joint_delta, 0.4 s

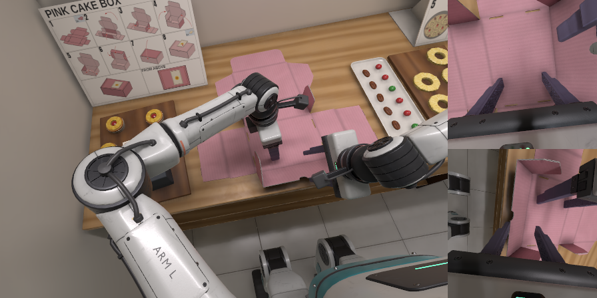R joints 109 7 -109 120 -102 69 24, 366 27 62, 33 8 -94, 94 1 33, 60. L joints 94 35 -106 96 98 -65 -31, 476 105 16, 0 -21 -98, -100 -1 0, 93. Torso joints 324. Base. Camera 209 248 627, 41 0 -91, -17 -98 -8

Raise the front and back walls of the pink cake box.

R455582534385621453277499 L497500498502498503500501 B500500500
